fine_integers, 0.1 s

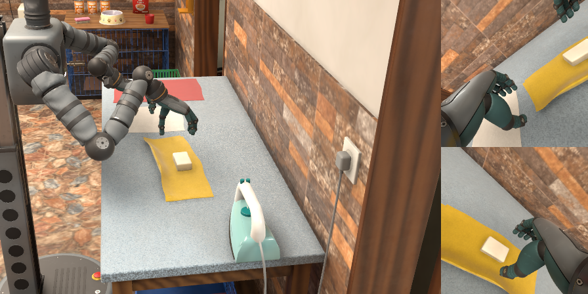R 454 -109 914, 0 0 -100, 99 11 0, 76, tips 15 1 125, 21 92 125, 4 92 125, -13 93 122, -28 94 107. L 354 93 892, 19 2 -98, -98 -11 -19, 57, tips 15 -11 124, 21 -82 126, 4 -82 125, -13 -83 122, -27 -85 109. Camera 271 -1710 1684, 18 87 -46, 98 -18 4
45427,-10923,91421,20943,23377,21,7635,1541,71,12467,2125,9194,12549,375,9218,12542,-1294,9322,12188,-2787,9395,10749,35432,9268,89206,-22259,19977,-1900,5661,1534,-1080,12421,2081,-8238,12566,415,-8245,12515,-1289,-8295,12173,-2736,-8490,10920

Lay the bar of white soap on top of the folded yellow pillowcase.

done
